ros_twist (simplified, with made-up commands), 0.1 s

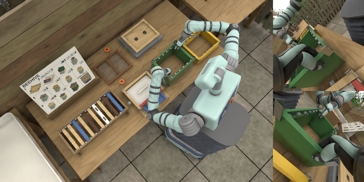R 443 -294 119, 0 0 -100, 22 97 0, 13, tips 13 26 104, 17 51 106, 3 52 105. L 405 -48 120, 0 0 -100, 23 97 0, 14, tips 13 -28 104, 18 -54 105, 4 -55 105. Base. Camera 183 637 1740, 19 -27 -94, -83 -56 -1

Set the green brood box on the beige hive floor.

right_twist: {linear: {x: 0.000, y: -0.002, z: 0.068}, angular: {x: 0.00, y: 0.00, z: 0.00}}
right_gripper: {position: 0.000}
right_thumb: {thumb_x: 0.000, thumb_y: 0.000, thumb_z: 0.000}
right_index: {index_x: 0.000, index_y: 0.000, index_z: 0.000}
right_middle: {middle_x: 0.000, middle_y: 0.000, middle_z: 0.000}
left_twist: {linear: {x: 0.001, y: -0.004, z: 0.069}, angular: {x: 0.00, y: 0.00, z: 0.00}}
left_gripper: {position: 0.000}
left_thumb: {thumb_x: 0.000, thumb_y: -0.010, thumb_z: -0.002}
left_index: {index_x: 0.000, index_y: 0.000, index_z: 0.000}
left_middle: {middle_x: 0.000, middle_y: 0.000, middle_z: 0.000}
cmd_vel: {linear: {x: 0.000, y: 0.000}, angular: {z: 0.00}}
